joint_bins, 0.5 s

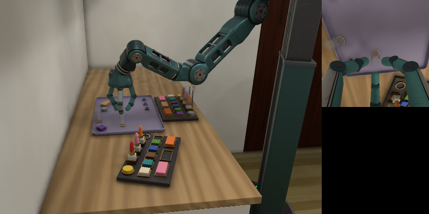R joints -41 42 77 -31 -92 -136, 523 316 80, 0 0 -100, -98 20 0, 31, tips 0 -24 152, 20 12 152, -21 12 152. Torso joints 591. Base. Camera 90 1280 510, 25 -89 -37, -96 -28 2

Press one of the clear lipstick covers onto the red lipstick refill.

128 121 117 127 143 139 48 128 130 128 126 127 128 130 127 128 128 128 128 128
